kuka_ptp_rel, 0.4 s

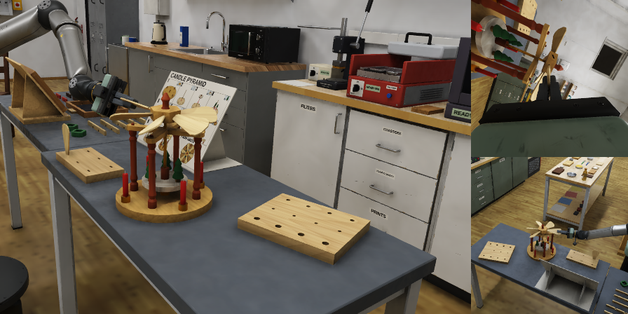R joints 17 58 -55 102 20 -40 -88, 397 -645 248, 27 -96 -4, 47 9 88, 3. Torso joints 500. Base. Camera -87 -1744 494, 58 75 -31, 80 -60 5

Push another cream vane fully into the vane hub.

PTP_REL {A1 1.44, A2 0.36, A3 0.47, A4 -1.91, A5 -1.43, A6 0.83, A7 0.42}
GRIP(0.1)
